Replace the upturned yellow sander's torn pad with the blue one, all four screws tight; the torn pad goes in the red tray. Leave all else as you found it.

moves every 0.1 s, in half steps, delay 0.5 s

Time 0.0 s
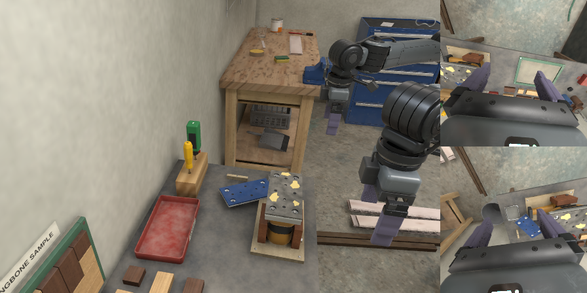C533 R582619457500600500479500402094e669566483 L569606348500600500479500402094e655569359

hold
B503500502
B512499507
B525498514
B537497521
B547496526
B554496531
B560496534
B563497536
B564497536
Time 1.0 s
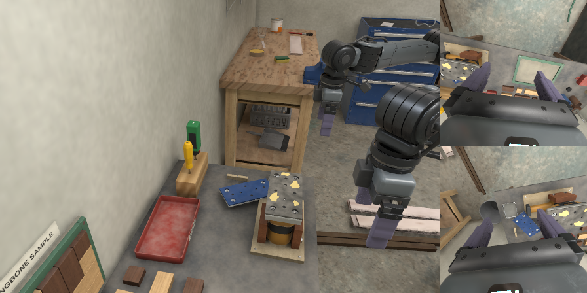C533 R572619455500600500483500401094e658566485 L563606346500600500483500401094e649569361

B561496535
B557496533
B549497529
B540497523
B530498517
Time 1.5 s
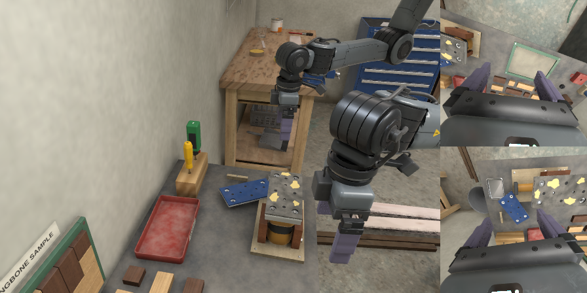C533 R541619448500600500494500400094e627566487 L545606338500600500494500400094e631569363

B519499511
hold
hold
hold
hold
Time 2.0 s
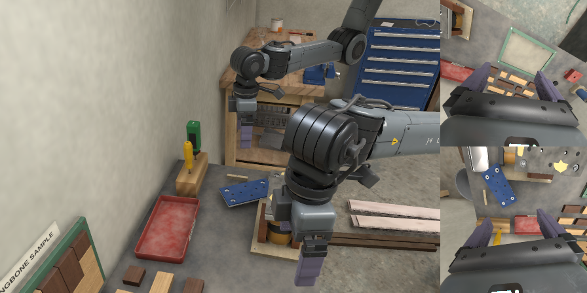C533 R512619438500600500506500400094e589566486 L528606329500600500506500400094e609569363

hold
hold
R487504520500504504476 L503516511
R473508542502506510500 L508534523
R461514565501510514500 L514556537
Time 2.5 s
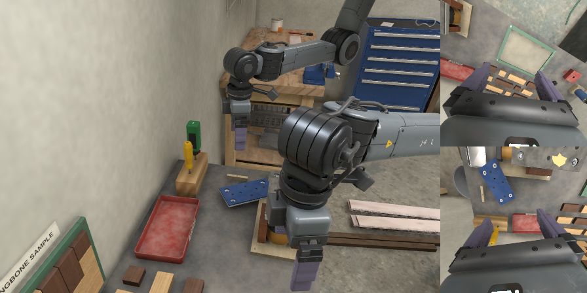C533 R511619437500600500507500400094e587566486 L527606328500600500507500400094e608569362

R450516578501512519500 L517566541
R444518586500514521500 L518568543
R443518587500514521500 L517564541
R445518588502514522500 L513550532
R445518588502514522500 L507532522
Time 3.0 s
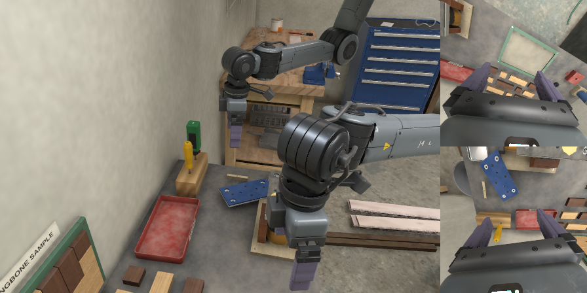C533 R506620445494600501502501400090e587567490 L529613332500600500507500400094e610570366

R445518587500514521500 L503516511
R450514578501512519500
R461510561501510514500 L501500498
R472506540501508512500
R485504519
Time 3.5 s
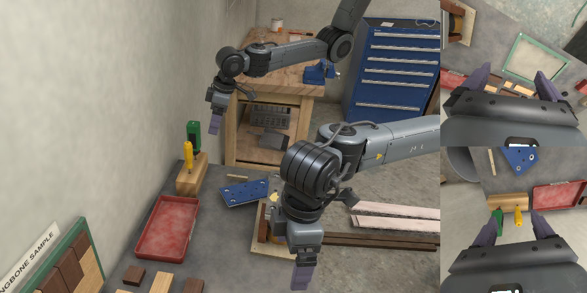C533 R492625466476597504490501401070e588568499 L533628341500600500507500400094e615571374

hold
hold
hold
hold
hold
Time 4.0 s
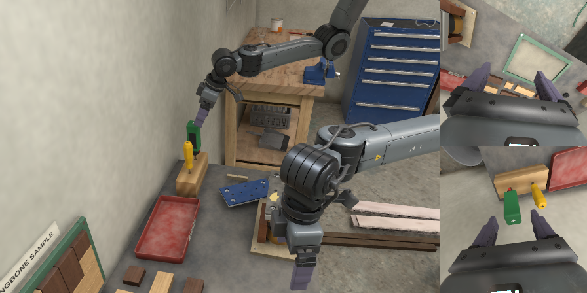C533 R481628483464593507480500402070e587567505 L533629342500600500507500400094e616571375

hold
R492520503502496501500
R483542507
R476560508500496500500
R472568506500498500486
R475562505
R480550503
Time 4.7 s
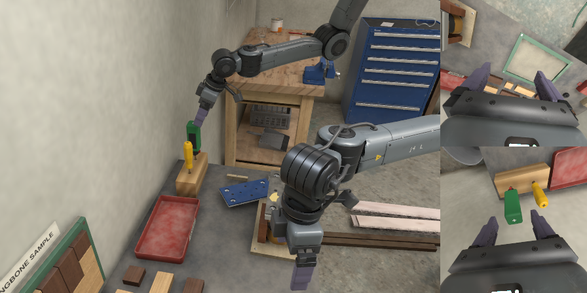C533 R480629483463593507481500402070e587567505 L533629342500600500507500400094e616571375

R485538503
R490528502
R493516501
hold
R500500500
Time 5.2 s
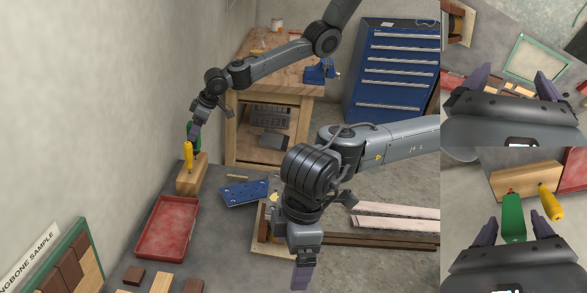C533 R473646485463593507483501401070e576563500 L533629342500600500507500400094e616571375

R502500501500500500460
R500500500500500500460
R500498500500500500490
R500498500500500500490
R500498500500500500490
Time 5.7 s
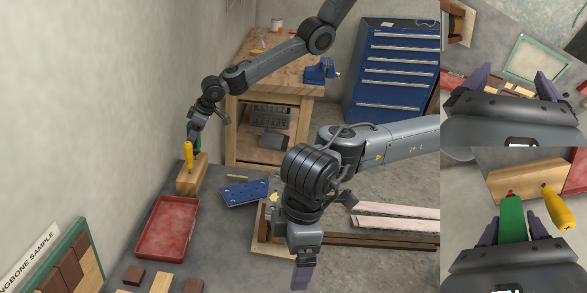C533 R472650485463593507483501401056e573562499 L533629342500600500507500400094e616571375

hold
hold
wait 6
L489484499499496506500
L479466498498490512500
L470448498495486518500
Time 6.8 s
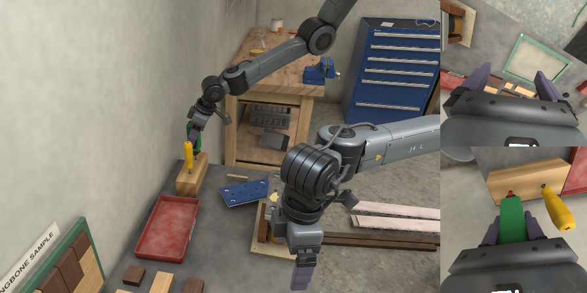C533 R472650485463593507483500401046e573562499 L533629342500600500507500400094e616571375

L463436497495484522500
L457430496496480525500
R498496499 L455426495495480527500
R497484501 L457428496494482524500
R500470500 L463436497495482522500
R500456500 L472450497497486519500
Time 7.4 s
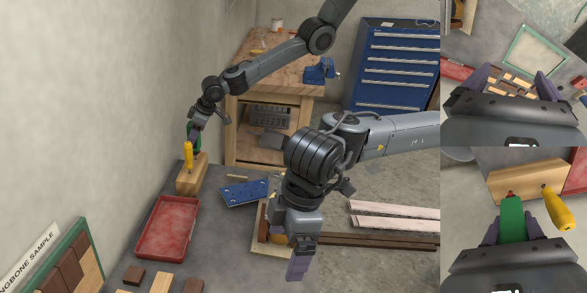C533 R472650485463593507483500401046e573562499 L527618341487599496516499401094e616571375

R500444500 L480466499498492512500
R500436500 L489484499499496506500
R500436500 L496496500
R509440491500494500500 L500500500
R523448478500488500500
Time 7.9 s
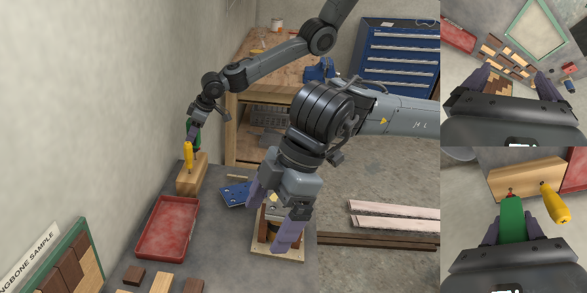C533 R472644485463593507483501401046e575563500 L517601340468594489533500406094e615571374

R544458460500480500500
R563466445500470500500
R572468436500466500500
R573468434500464500500
R571468433500464500500
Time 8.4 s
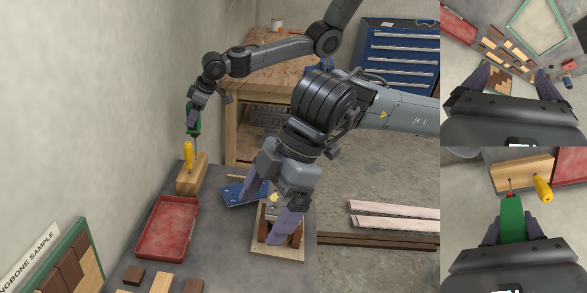C533 R474629484463593506486500401046e580565503 L515598340465593488535500406094e615571374

R571468433500466500500
R573468434500464500500
R573468434498464499500
R574468433499464497500
R574466433500464500500
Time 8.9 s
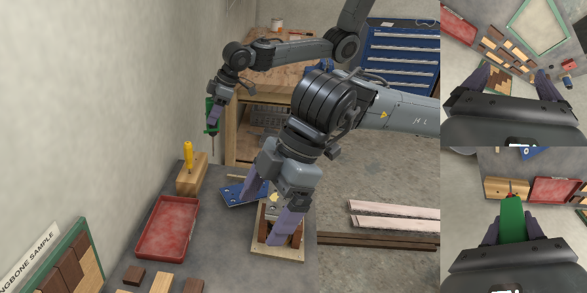C533 R493619466463593494518501402046e597570504 L515598340465593488535500406094e615571374

R573468434500466500500
R575468435500466500500
R574466433500464500500
R573468434498464499500
R566470442498468499500
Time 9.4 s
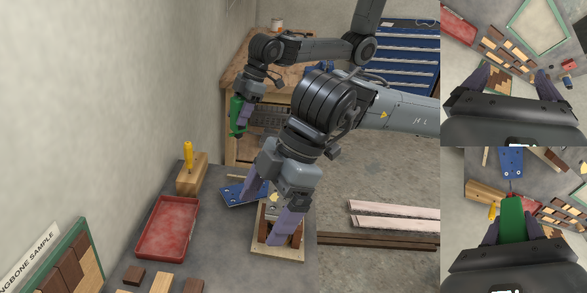C533 R512611450467593483547500412046e608571502 L515598340465593488535500406094e615571374

R557476451500474500500
R536496469500482500500
R516514486
R505512496
R500502500500500500500
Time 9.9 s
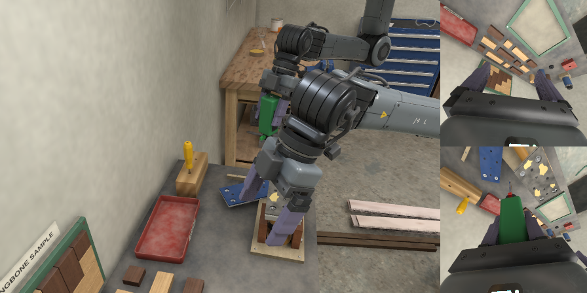C533 R534602431475593472575500434046e619571497 L515598340465593487535500406094e615571374

hold
hold
hold
hold
hold
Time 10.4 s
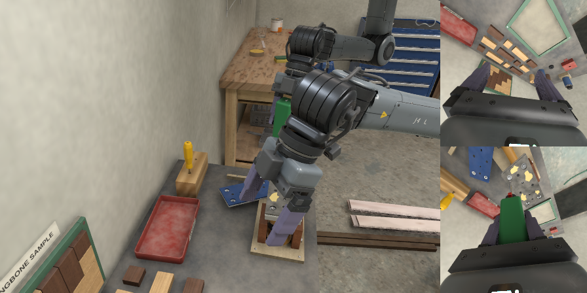C533 R539603427477593470580500440046e620571497 L515598340465593487535500406094e615571374

R498512499
R496524498
R497524501
R500518500
R502516501
R502512501
R503512504
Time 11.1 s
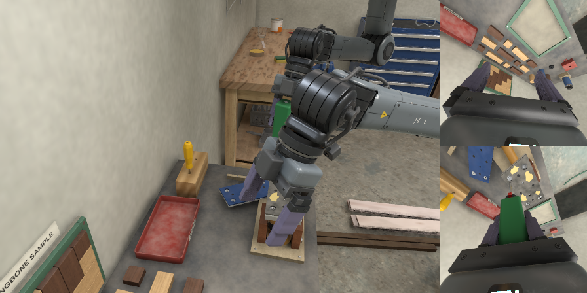C533 R539606426477593470580500440046e620571498 L515598340465593487535500406094e615571374

R505516507
hold
R504518505
hold
hold
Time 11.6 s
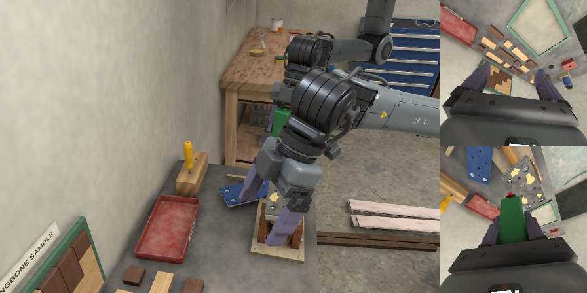C533 R539609427477593470580500440046e620571499 L515598340465593487535500406094e615571374

R504518505
hold
hold
R503518504
hold
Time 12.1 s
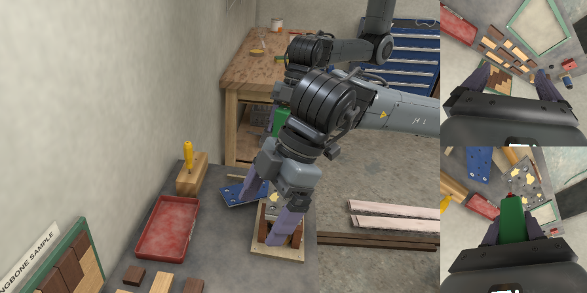C533 R539609427477592469580500440046e620571500 L515598340465593487535500406094e615571374

hold
hold
hold
R504518502
hold
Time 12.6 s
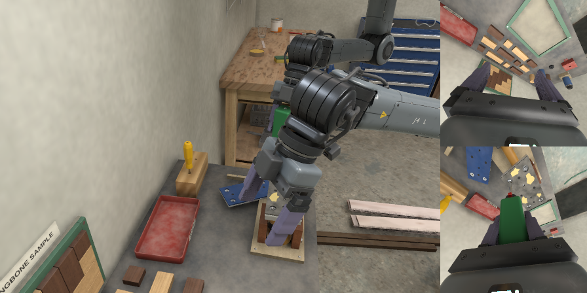C533 R539608427477592469580500440046e620571500 L515598340465593487535500406094e615571374

hold
hold
R503518504
hold
hold
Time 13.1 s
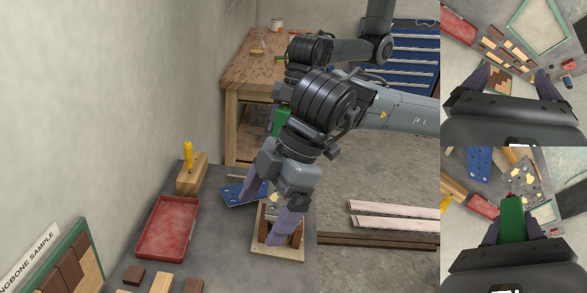C533 R539608427477592470580500440046e620571500 L515598340465593487535500406094e615571374

hold
hold
hold
R502520501
hold
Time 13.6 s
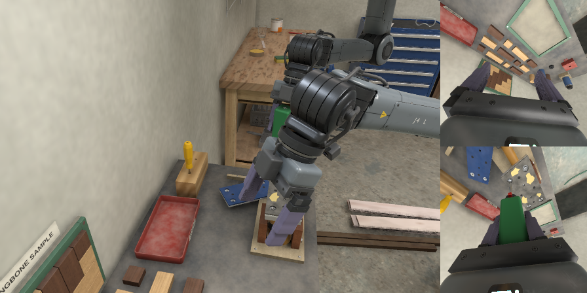C533 R539608427477593470580500440046e620571500 L515598340465593487535500406094e615571374

R501518503
hold
R503516504
R504516502
hold
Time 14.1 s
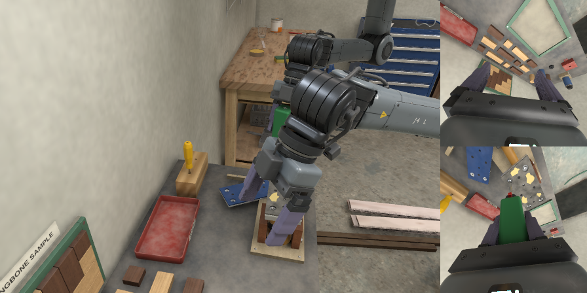C533 R539608427477593470580500440046e620571499 L515598340465593488535500406094e615571374

hold
hold
R501514503
R500510500
R500506500
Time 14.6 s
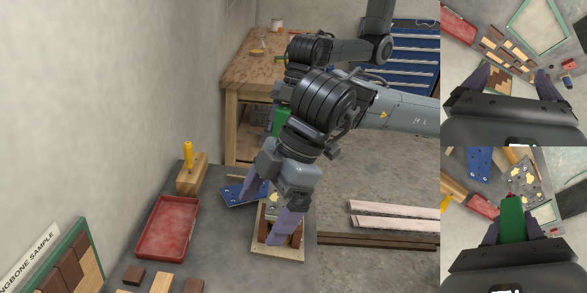C533 R539608427477593470580500440046e620571499 L515598340465593488535500406094e615571374

R500504500
hold
hold
hold
hold
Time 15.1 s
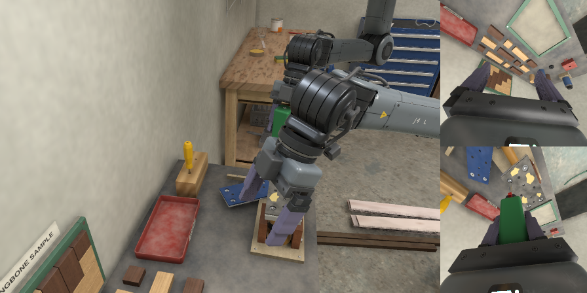C533 R538608426477593470580500440046e619571499 L515598340465593487535500406094e615571374

hold
hold
R500492500
R503480499
R515474497
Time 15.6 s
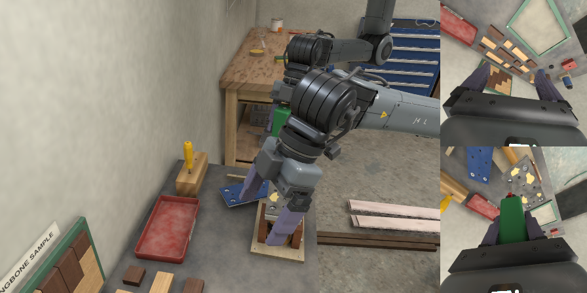C533 R538608426477593470580500440046e619571499 L515598340465593487535500406094e615571373

R531480493
R546486490
R553492489
R548496491
R533496493
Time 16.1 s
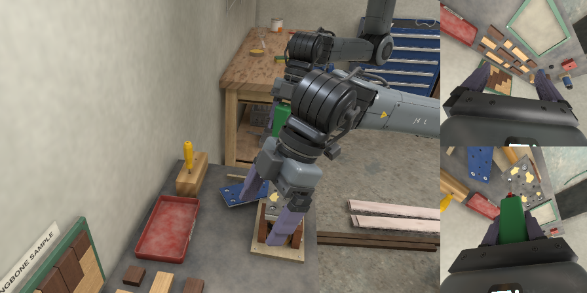C533 R539605426477593470580500440046e620571499 L515598340465593488535500406094e615571373

R516496495
R505498498
hold
hold
hold
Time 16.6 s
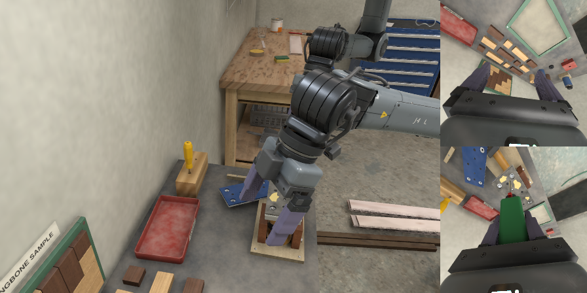C533 R552603424477593470580500440046e619571509 L515598340465593488535500406094e615571374

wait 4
R500500500
hold
hold
hold
R500514500
R500528500
R500528500
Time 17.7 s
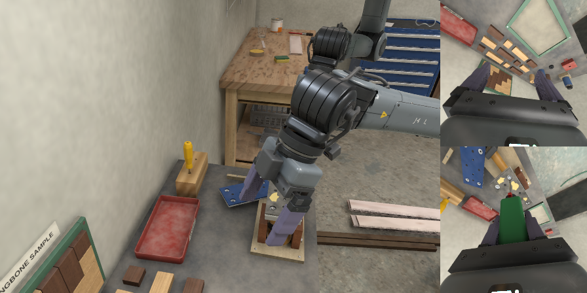C533 R552603424477593470580500440046e620571509 L515598340465593487535500406094e615571374

R500522500
R503516504
R506514505
R506516505
hold
hold
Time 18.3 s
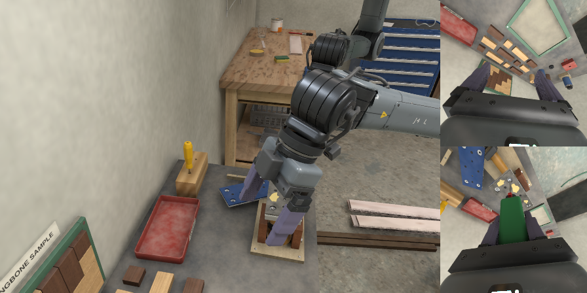C533 R552608423477593470580500440046e618571511 L515598340465593488535500406094e615571374

hold
hold
hold
hold
hold
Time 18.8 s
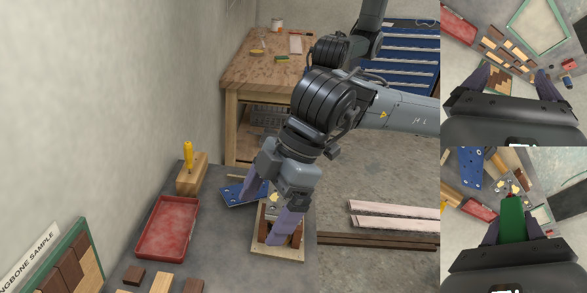C533 R553609424477592469580500440046e618570513 L515598340465593487535500406094e615571374

R503516504
hold
R504516502
R504516502
hold
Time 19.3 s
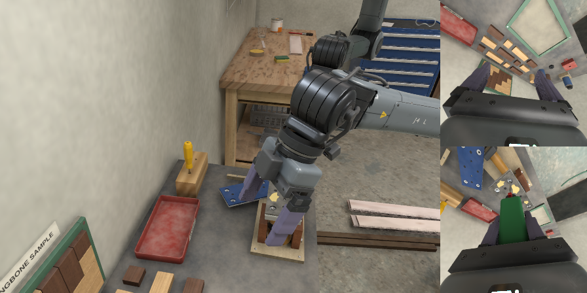C533 R553609424477592469580500440046e618571513 L515598340465593487535500406094e615571374

R503516504
hold
R504516502
R504516502
hold
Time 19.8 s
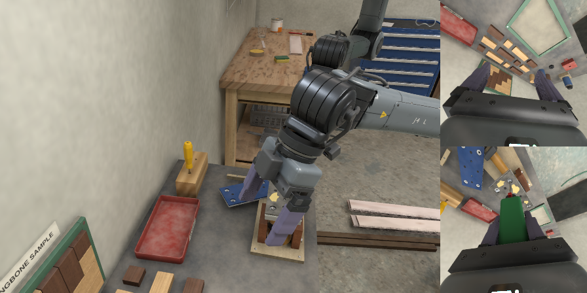C533 R553608424477592470580500440046e618571512 L515598340465593487535500406094e615571374

hold
R502516501
hold
hold
hold
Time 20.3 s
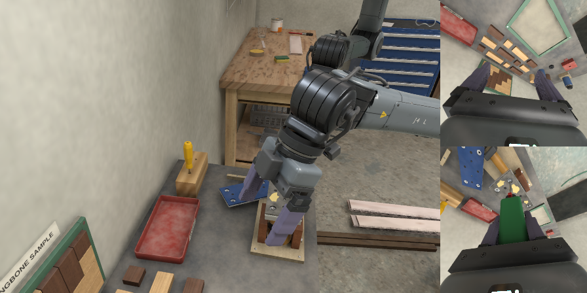C533 R552608424477592470580500440046e619571512 L515598340465593487535500406094e615571374

hold
R504516502
hold
R502516501
hold
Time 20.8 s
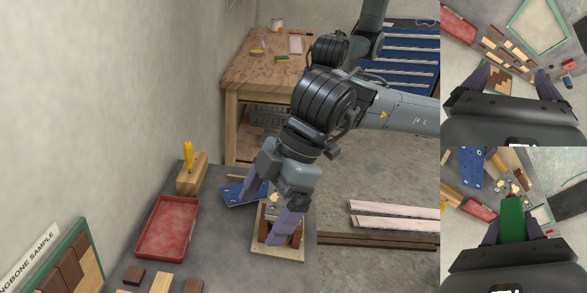C533 R552608424477593470580500440046e618571511 L515598340465593487535500406094e615571374

hold
hold
hold
R502514501
R502510501
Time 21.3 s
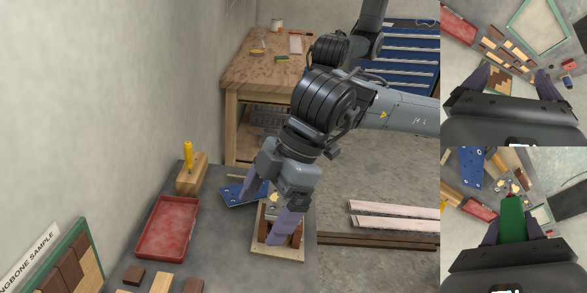C533 R552608424477593470580500440046e618571511 L515598340465593488535500406094e615571374

R500506500
hold
hold
hold
hold
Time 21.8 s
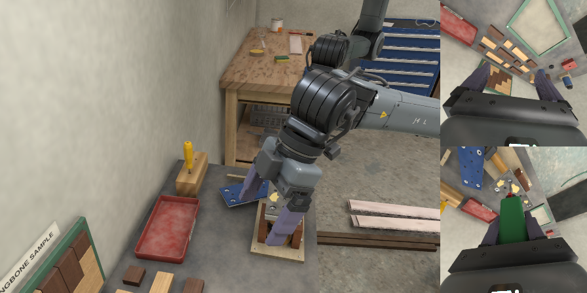C533 R552608423477593470580500440046e619571511 L515598340465593487535500406094e615571374

hold
hold
hold
hold
R500490500
